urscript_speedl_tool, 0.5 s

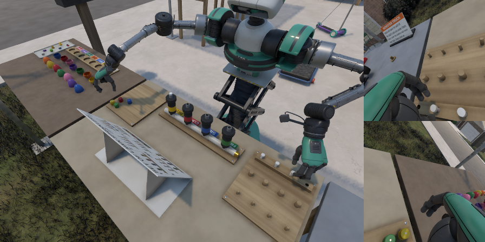R -425 592 792, -1 100 0, -100 -1 -2, 59, tips 15 10 125, 24 84 126, 7 84 125, -10 40 66, -22 39 59. L 401 626 328, 0 100 1, 14 -1 99, 32, tips 15 -23 124, 24 -70 125, 6 -70 125, -10 -40 66, -21 -39 60. Base. Camera 699, -3 73 68, 100 3 0

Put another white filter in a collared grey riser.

speedl(in_tool([0.000, 0.000, 0.000, 0.00, 0.00, 0.00]), a=5) # right
rq_move(98) # right
set_thumb([0.000, 0.000, 0.000]) # right
set_index([0.000, 0.000, 0.000]) # right
set_middle([0.000, 0.000, 0.000]) # right
set_ring([0.000, 0.000, 0.000]) # right
set_little([0.000, 0.000, 0.000]) # right
speedl(in_tool([-0.001, -0.002, 0.026, 0.02, 0.00, -0.02]), a=5) # left
rq_move(192) # left
set_thumb([0.000, -0.010, 0.000]) # left
set_index([-0.002, 0.010, 0.000]) # left
set_middle([0.000, 0.010, 0.000]) # left
set_ring([0.000, 0.000, 0.000]) # left
set_little([0.000, 0.000, 0.000]) # left
set_base([0.000, 0.000, 0.000])
